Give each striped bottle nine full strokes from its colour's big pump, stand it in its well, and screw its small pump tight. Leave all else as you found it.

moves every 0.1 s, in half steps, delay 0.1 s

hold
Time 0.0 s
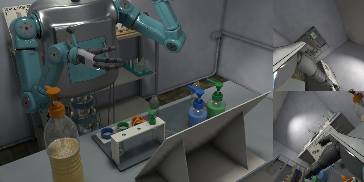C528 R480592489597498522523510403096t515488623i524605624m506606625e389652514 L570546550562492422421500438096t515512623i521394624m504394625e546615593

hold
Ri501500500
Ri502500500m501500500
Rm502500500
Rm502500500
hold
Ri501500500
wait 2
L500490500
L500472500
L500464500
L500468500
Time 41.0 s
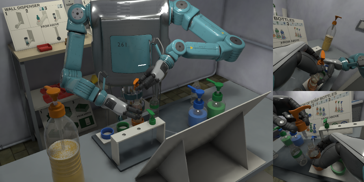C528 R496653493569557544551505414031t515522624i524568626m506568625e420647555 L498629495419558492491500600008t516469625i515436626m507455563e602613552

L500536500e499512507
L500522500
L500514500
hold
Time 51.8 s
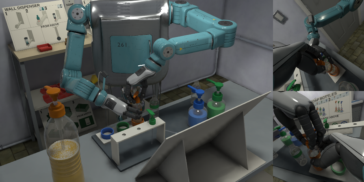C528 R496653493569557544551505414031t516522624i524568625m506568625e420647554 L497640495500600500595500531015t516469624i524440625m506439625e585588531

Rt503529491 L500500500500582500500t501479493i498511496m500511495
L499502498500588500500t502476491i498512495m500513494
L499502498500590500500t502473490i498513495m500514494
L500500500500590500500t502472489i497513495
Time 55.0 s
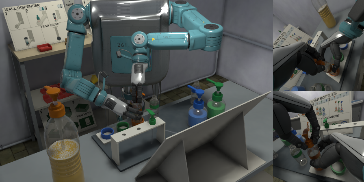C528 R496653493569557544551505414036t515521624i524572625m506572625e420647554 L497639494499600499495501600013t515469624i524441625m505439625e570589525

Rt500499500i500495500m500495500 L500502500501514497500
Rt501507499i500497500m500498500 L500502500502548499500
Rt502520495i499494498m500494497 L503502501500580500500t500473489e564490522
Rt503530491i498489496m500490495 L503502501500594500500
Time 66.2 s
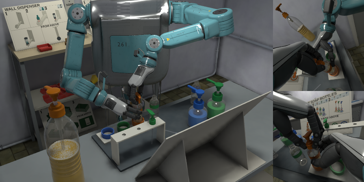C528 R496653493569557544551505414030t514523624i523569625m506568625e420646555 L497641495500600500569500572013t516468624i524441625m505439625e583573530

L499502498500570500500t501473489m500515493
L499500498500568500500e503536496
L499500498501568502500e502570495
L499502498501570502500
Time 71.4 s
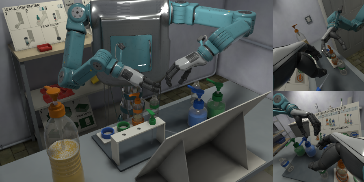C528 R517631508574556539545502411058t515510625i523583625m507584625e421643549 L538621493464592518579520558040t515481624i524426625m507425625e615583558

R576540552500504496500e518508509 L566492499517470516500
R575540553499504498500e536518523 L555492502514468515500
R573538554499506498500e551526537 L544492503514468515500
R568536549 L536492505517470516500
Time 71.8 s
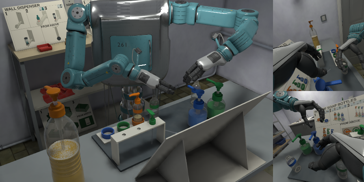C528 R534640519576554536543501410058t515510625i523583625m507584625e429647553 L551618493449584517561521577040t515481624i524426625m507425625e620584568

R563534543499504498500 L529492506517470516500
R554530538499504498500 L528492507514470515500
R547522533 L529492508514470515500
R537520526499502498500 L529492508515470517500
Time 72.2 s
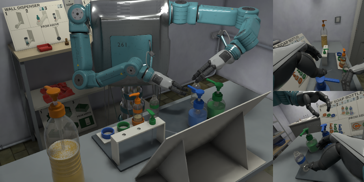C528 R547646528578553534540500408058t515510625i523583625m507584625e438650561 L557616494436575514539517590040t515481624i524426625m507425625e623584577

R530516521e514500506 L528492507515468517500
R520512515500502500500e505496493 L528492507517468516500
Re501498493 L527490509517470516500
L527492509514470515500
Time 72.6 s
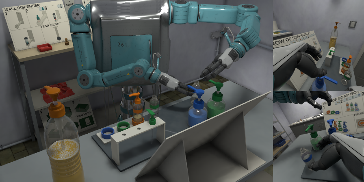C528 R553650532578553533539500408058t515510625i523583625m507584625e441650562 L563614495424565506515509598040t515481624i524426625m507425625e625583586

L527492509514470515500
R500500500 L521494507513476514500
L510498502505488506500
L504500498
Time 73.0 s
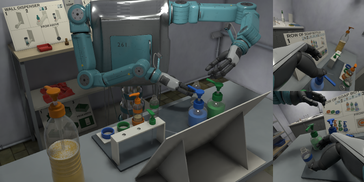C528 R553649532578553533539500408058t515510625i523583625m507584625e441650562 L568612497418557496495500600040t515481624i524426625m507425625e626582592

L500500500500500500500
hold
L500500500
Li500499500m499501500
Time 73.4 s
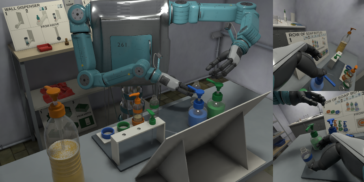C528 R553650532578553533539500408058t515510625i523583625m507584625e441650562 L568612497418557496495500600040t515481624i524426625m507425625e626582592

Lt500506501i499492502m499510495
Lt500517502i496483502m498521482
Lt500523501i495475500m499529462
Lt500525497i494478497m501521456
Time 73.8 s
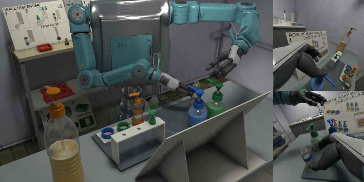C528 R553650532578553533539500408058t515510625i523583625m507584625e441650562 L568612497418557496495500600049t515491626i522413627m505441614e626582592

Li495486496m501510472
Lm501500487
Lm500500495
hold
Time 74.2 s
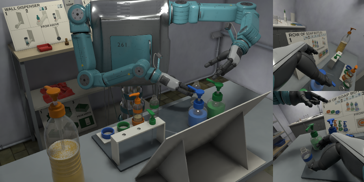C528 R553650532578553533539500408058t515510625i523583625m507584625e441650562 L568612497418557496495500600069t515511623i516399625m506456577e626582592

R503500501 Lt500492501i499501500
R514508506e505496496 Lt500489501i499504500
R528518513e511492490 Li500503500
R534522515e516492488 Lt500492501i500500499
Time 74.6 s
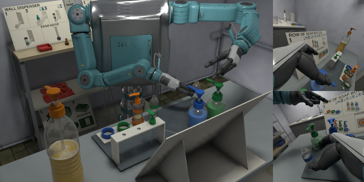C528 R555651533578553533539500408058t515510625i523583625m507584625e442649561 L568612497418557496495500600058t515503624i515404627m506457574e626582592

R533524513t500503500i500497500m500498500e516492488 Lt500492501
R528520511t500505500i500495500m500495500e514492489 Li500496498
R520512508i500495500e512494492 Li500491498
R512506505t500505500i500495500m500495500e505496493 Lt500497500
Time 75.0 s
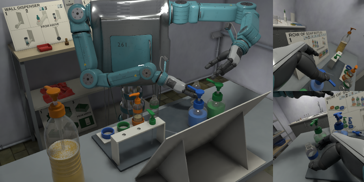C528 R562655536578553533539500408052t516513625i523580625m507581625e445648558 L568612496418557496495500600048t515495625i515407627m506457574e626582592

R508506503t500504500i500495500m500495500e502494490 Lt500497500
Rt500504500i500495500m500495500e499494489
Rt499504500i500496500m500495500e497494488 Lt500497500
R500502500t499504500i500496500m500495500e497494488
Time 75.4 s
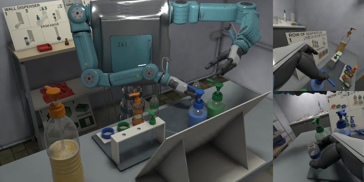C528 R563656536578553533539500408041t516518625i523574625m507575625e445647556 L568612497418557496495500600049t515492625i515399625m506457574e626582592

Rt500504500i501496500m500495500e497494488 Lt500497500
Rt500505500i501496500m500495500
Rt500500499i500499500m500495500 Lt500498500
Rt501509498i499497499m500497499 Lt500498500
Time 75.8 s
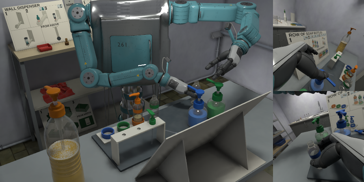C528 R563656536578553533539499408035t515521625i524570625m507570625e445646555 L568612496418557496495500600047t515490625i515399625m506457574e626582592

Rt501519495i499493498m499493497 Lt500498500
Rt502528492i499489497m499490495 Lt500498500
Rt502526493m499489496 Lt500498500
Ri498488497m500488496
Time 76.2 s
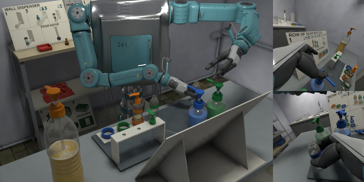C528 R563656536578553533539500408031t515523624i524570625m506570625e445646555 L568612497418557496495500600045t515488625i515399625m506457574e626582592

Lt500498500
hold
R499488498500502500500e499496494 L492498497
R495468494500508500500e497492484 L479496494t500499500
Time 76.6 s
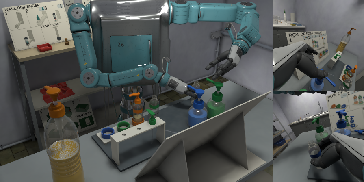C528 R563656536578553533539500408031t515523624i523570625m507570625e445646554 L568612496418557496495500600043t515486625i515399625m506457574e626582592

R487466486500518500500e496494487 L474510493
R478484477500528500500e492500497 L477540493t500499500
R473498473500534500500e491504504 L482556495t500503500
R472504474500538500500e494504505 L488556497t500497499i500506501m500500499
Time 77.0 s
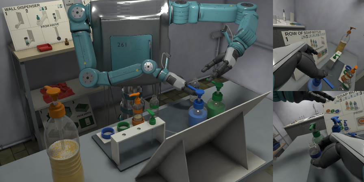C528 R560651532583553520524500403031t515523624i523570625m507570625e443645553 L563617495418557496495500600043t515486625i515399625m506457574e626584589

R473504471500538500500e497500499 L490546498t500501499i500501500m501500500
R473504471500538500500e504496494 L488536499t500498500i500502500m501500500
R473502471500538500500e507492488 L491524500t500498500m500500501
R474502470500538500500e513488485 Lt500498500
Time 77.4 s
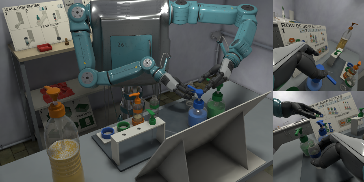C528 R554652525585553496495500400031t515523624i523570625m507570625e443645552 L560626495418557496495500600039t515485624i515406627m507457574e625585586

R474502470500538500500e515484481 Lt500498500m499500500
R475504472500538500500e520484486 Lt500498500i500496498
R479504470501536502500e523492498 Li500491498
R483506466501532502500e527498509
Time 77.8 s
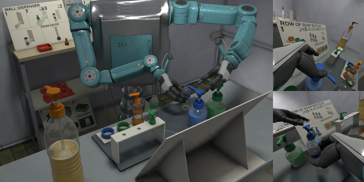C528 R548652517581552472467500405031t515523624i523570625m507570625e447642549 L560627495418557496495500600036t515483624i515407627m506457574e625585586

R494506465500524500500e526498507 Lt500498500
R508506467
R514506478
R506504490 Lt500499500
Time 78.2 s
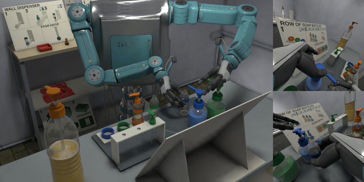C528 R547654510576552461455500411031t515523624i523570625m507570625e452641550 L560627495418557496495500600038t515481624i515399625m506457574e625585586

Lt500499500
hold
Lt501498499i500505501
Lt501497499i500508502m500500499
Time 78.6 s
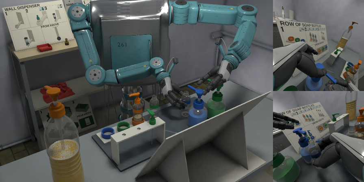C528 R548654509576552462455500411031t515523624i523570625m507570625e452641550 L560627495418557496495500600037t515480624i515399625m506457574e625585586

Lt500505501i500506501
Lt500518501i500499499
Lt500524501i500496498m500500501
Li500494498
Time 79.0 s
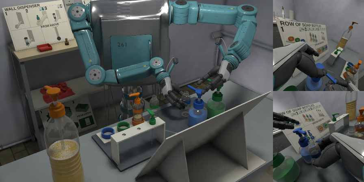C528 R548654509576552462455500411031t515523624i523570625m507570625e452641550 L560627495418557496495500600040t515488625i516409628m506457573e625585586

Li500494498
Lt499498499i499493498
Rt501524493i499488497 Lt499497500i499495498
hold
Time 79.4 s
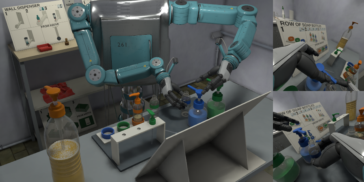C528 R548654509576552462455500411031t515523624i523570625m507570625e452641550 L560627495418557496495500600053t515500625i515407627m506457575e625585586

Lt500496500i500496498
Li500496498
Li500496498
Lt500497500i500491498
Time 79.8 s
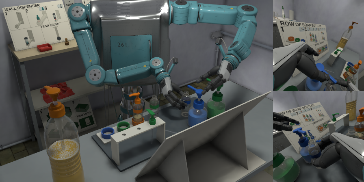C528 R548654509576552462455500411031t514523624i524570625m507570625e452641550 L560627495418557496495500600048t515495625i515407627m506457575e625585586

Lt500497500
Lt500497500
Lt500497500
Lt500497500
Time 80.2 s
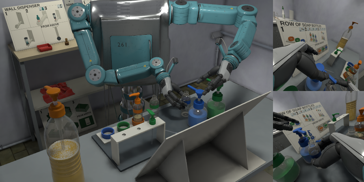C528 R548654509576552462455500411031t514523624i524570625m507570625e452641550 L560627495418557496495500600049t515493625i515399625m506457575e625585586

Lt500497500
Lt500497500
hold
Lt500497500
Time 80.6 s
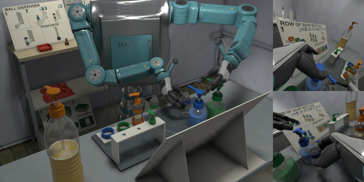C528 R548654509576552462455500411031t514523624i524570625m507570625e452641550 L560627495418557496495500600046t515489625i515399625m506457575e625585586

hold
Lt500498500
Lt500498500
hold
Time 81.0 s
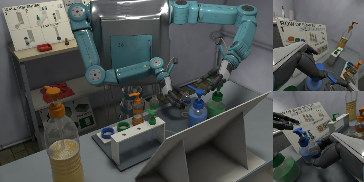C528 R548654509576552462455500411031t514523624i524570625m507570625e452641550 L560627495418557496495500600044t515487625i515399625m506457575e625585586

Lt500498500
hold
hold
Lt500499500
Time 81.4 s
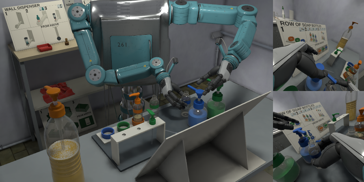C528 R548654509576552462455500411031t514523624i524570625m507570625e452641550 L560627495418557496495500600042t515485625i515399625m506457575e625585586

Li500504501m500500499
Lt500503500i500499500m501500500
Lt500499500i500503500
Li500500499
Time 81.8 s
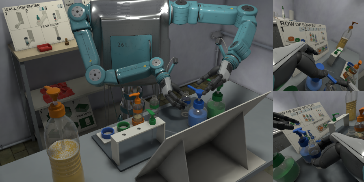C528 R548654509576552462455500411031t514523624i524570625m507570625e452641550 L560627495418557496495500600041t515486625i515402626m506457574e625585586

Lt500499500
Lt500499500i500498499m499500500
Rt503524493m499487495 Lt500499500
Li500494498
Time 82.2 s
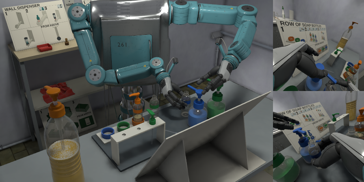C528 R548654509576552462455500411031t515523624i524570625m507570625e452641550 L560627495418557496495500600038t515485625i515407627m506457574e625585586

Lt500498500i500491498
hold
hold
Lt500498500
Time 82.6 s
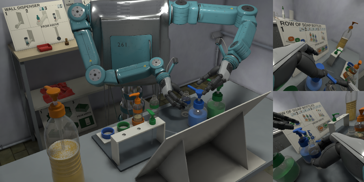C528 R548654509576552462455500411031t515523624i524570625m506569625e452641550 L560627495418557496495500600039t515483625i515400626m506457574e625585586

hold
Lt500498500
hold
hold
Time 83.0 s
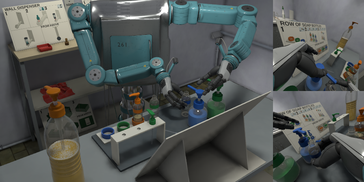C528 R548654509576552462455500411031t515523624i524570625m506569625e452641550 L560627495418557496495500600038t515481625i515399625m506457574e625585586

Lt500499500
Lt500496499i500507502m500500499
Lt500503500i500499500m501500500
Lt500499500i500503500
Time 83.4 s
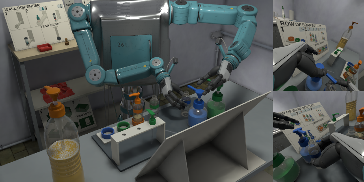C528 R548654509576552462455500411031t515523624i524570625m506569625e452641550 L560627495418557496495500600035t515479624i515402626m506457574e625585586

Li500500499
Lt500499500i500501499
Lt500499500i500498499
Lt500499500i500496498
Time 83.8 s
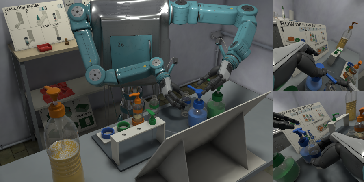C528 R548654509576552462455500411031t515523624i524570625m506569625e452641550 L560627495418557496495500600033t515480625i515407627m507457574e625585586

Li500494498m499500500
Lt500498500i500491498
Lt500498500
Lt500498500
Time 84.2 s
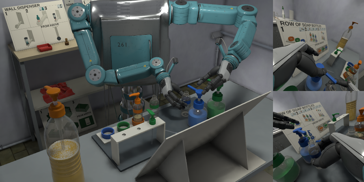C528 R548654509576552462455500411031t515523624i524570625m506569625e452641550 L560627495418557496495500600033t515478625i515403626m506457574e625585586

Lt500497500
hold
Lt500498500
Lt500498500
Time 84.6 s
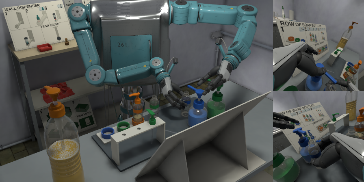C528 R548654509576552462455500411031t515523624i524570625m506569625e452641550 L560627495418557496495500600032t515475625i515399625m506457574e625585586

hold
Lt500498500
hold
hold
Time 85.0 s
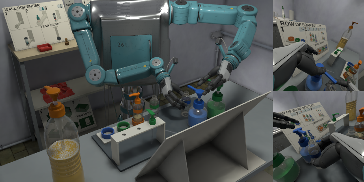C528 R548654509576552462455500411031t515523624i524570625m506569625e452641550 L560627495418557496495500600030t515474625i515399625m506457574e625585586

Lt500498500
hold
Lt500498500
Lt500498500
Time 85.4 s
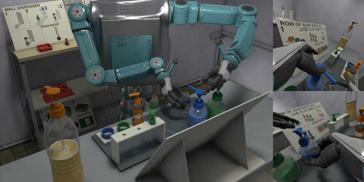C528 R548654509576552462455500411031t515523624i524570625m506569625e452641550 L560627495418557496495500600029t515472625i515399625m506457574e625585586

Lt500498500
Lt500498500
Lt500498500
Rt501524493 Lt500498500
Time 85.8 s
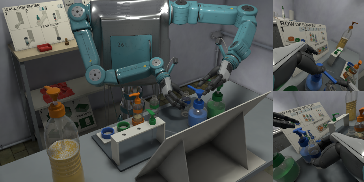C528 R548654509576552462455500411031t515523624i524570625m506569625e452641550 L560627495418557496495500600026t515469625i515399625m506457574e625585586

hold
hold
Lt500499500
Lt500499500
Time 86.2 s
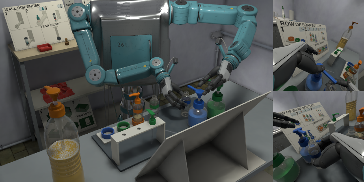C528 R548654509576552462455500411031t515523624i524569625m506569625e452641550 L560627495418557496495500600025t515468624i515399625m506457574e625585586

Lt501501499i500501500
Lt501490496i500514503m500500498
Lt500499500i500502500m501500500
Lt500502501i500499499
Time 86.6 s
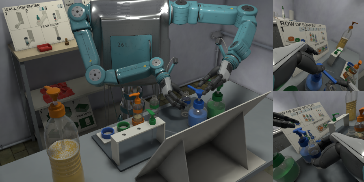C528 R548654509576552462455500411031t515523624i524569625m506569625e452641550 L560627495418557496495500600016t516464623i515408627m506457573e625585586

Li500498499m500500501
Lt500505501i500498499m500500502
Lt499514503i503495499m499498516
Lt500525502i505490498m498486536
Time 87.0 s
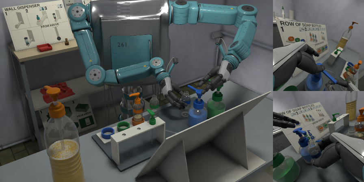C528 R548654509576552462455500411031t515523624i524569625m506569625e452641550 L560627495418557496495500600020t515469624i516410628m506457575e625585586

Lt500537500i506488498m499455547
Lt501530497i506488497m501441534
Lt500522496i504489497m502450515
Li502493498
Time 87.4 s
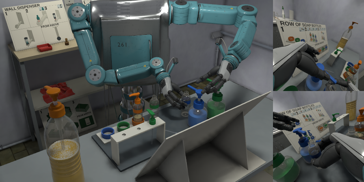C528 R548654509576552462455500411031t515523624i524569625m506569625e452641550 L560627495418557496495500600085t515505625i522400626m505410625e625585586

hold
hold
Lm500502500
Li497500500m499519498
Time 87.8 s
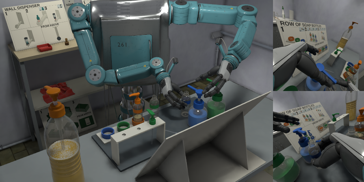C528 R548654509576552462455500411031t515523624i524569625m506569625e452641550 L560627495418557496495500600096t515512623i524394624m506394625e625585586

Li494500500m498547483
Li493500499m499556459
Li494500499m501541454
Lm502517466
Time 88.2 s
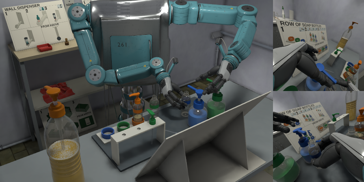C528 R548654509576552462455500411031t515523624i524569625m506569625e452641550 L560627495418557496495500600075t515512623i517395624m505448598e625585586

Li499499500
hold
hold
Lt500490501i500508502
